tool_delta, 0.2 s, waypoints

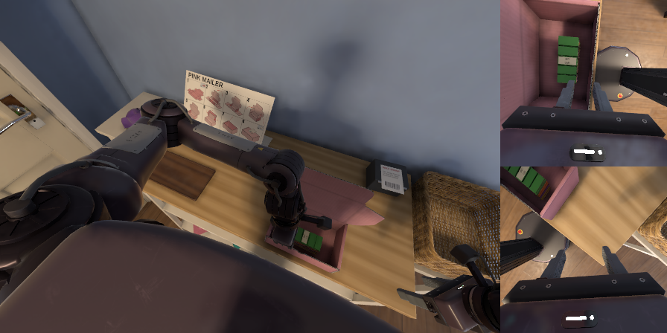R 390 527 16, -9 97 23, 94 1 33, 65. L 122 579 146, 24 96 -11, -42 0 -91, 33. Base. Camera 701, 0 82 57, 100 0 0

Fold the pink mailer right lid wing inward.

R500500500 L492511495500497500496 B500500500
